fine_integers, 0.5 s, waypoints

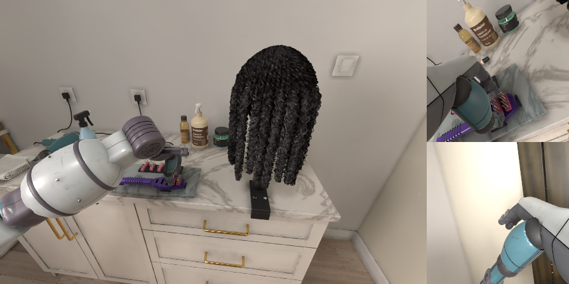R 437 -559 554, 80 -12 -58, 17 -89 42, 119, tips 21 -14 152, 30 130 154, 6 130 155. L 762 200 57, 1 1 -100, -100 -1 -1, 17, tips 15 -34 151, 24 -86 155, 9 -56 79. Base. Head 6 29. Camera 262 9 482, 87 9 -48, 10 -100 0
43745,-55880,55415,24964,5044,12249,11900,2128,-1355,15192,2995,12956,15361,574,13024,15452,76161,20025,5654,-22298,21970,-38,1715,1547,-3357,15114,2424,-8642,15497,879,-5582,7866,0,0,0,983,4977

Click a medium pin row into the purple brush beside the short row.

43685,-55885,55406,24962,5043,12256,11900,2124,-1353,15192,2996,12954,15362,572,13022,15453,76145,20025,7753,-22363,21964,9,3703,2010,-1885,15341,2125,-9883,15494,879,-5541,8664,-12,-17,-3,975,4975
